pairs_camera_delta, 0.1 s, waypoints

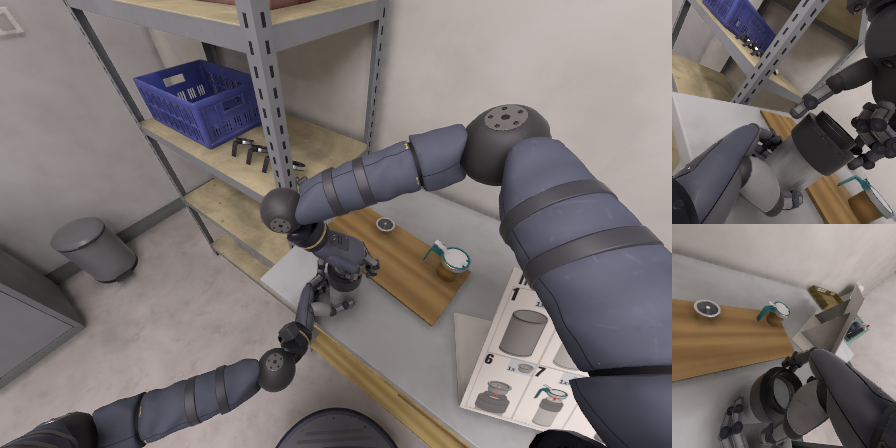R 20 100 561, 0 67 74, 100 3 -2, 90, tips 15 -6 124, 24 99 126, 7 99 125, -10 40 66, -22 39 59. L 15 157 620, 88 -19 44, 44 67 -60, 63, tips 15 -9 124, 21 -87 125, 4 -88 125, -13 -87 122, -28 -82 109. Camera 616, 0 -67 -74

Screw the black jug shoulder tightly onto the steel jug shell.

R: position x=+1 y=+0 z=+0 rotation rx=+0.1 ry=-16.3 rz=-18.0 grip=+1 thumb thumb_x=+0 thumb_y=+0 thumb_z=+0 index index_x=+0 index_y=+1 index_z=+0 middle middle_x=+0 middle_y=+0 middle_z=+0 ring ring_x=+0 ring_y=+0 ring_z=+0 little little_x=+0 little_y=+0 little_z=+0 | L: position x=+0 y=+0 z=+3 rotation rx=+0.1 ry=+4.7 rz=+5.2 grip=-15 thumb thumb_x=+2 thumb_y=-47 thumb_z=-14 index index_x=-1 index_y=+27 index_z=-4 middle middle_x=+0 middle_y=+16 middle_z=-3 ring ring_x=+1 ring_y=+8 ring_z=-1 little little_x=+0 little_y=-1 little_z=+0
